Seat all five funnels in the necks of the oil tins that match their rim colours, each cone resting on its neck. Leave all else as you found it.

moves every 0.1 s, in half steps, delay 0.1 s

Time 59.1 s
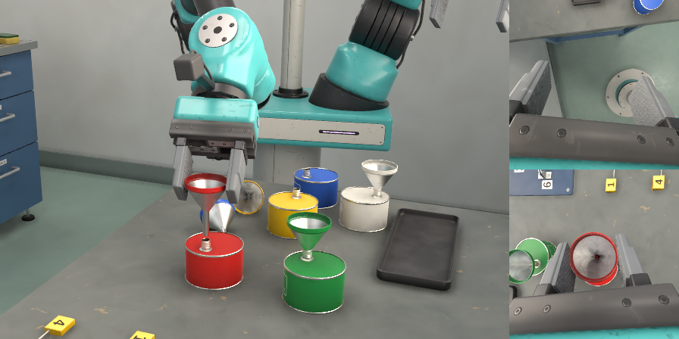C518 R487565428491571430401501513048 L583527522474588460419503558094

R500514500
hold
R500502500
hold
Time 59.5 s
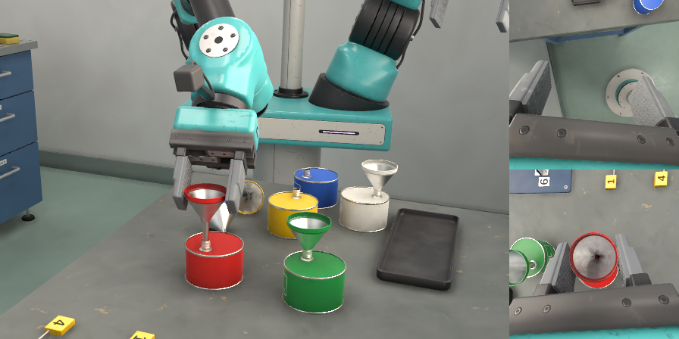C518 R487567428491571430401501513048 L583527522474588460419503558094

hold
R500508500
R500520500
R500526500
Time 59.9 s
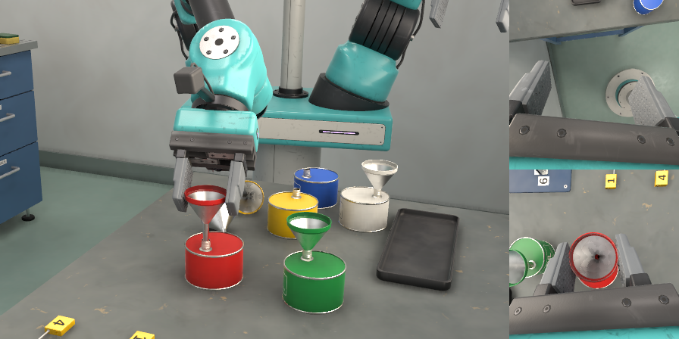C518 R487569428491571430401501513048 L583527522474588460419503558094

R500524500
R500520500
R500514500
R500508500
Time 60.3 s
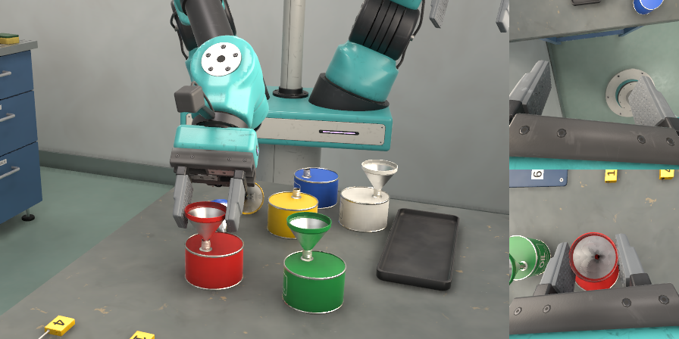C518 R487573428491571430401501513048 L583527522474588460419503558094

hold
hold
R500502500500500500523
hold
hold
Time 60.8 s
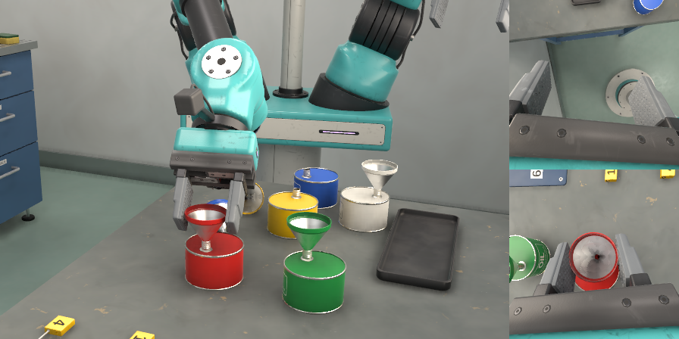C518 R487574428491571430401501513051 L583527522474588460419503558094

hold
hold
hold
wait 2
R502480510504500499500
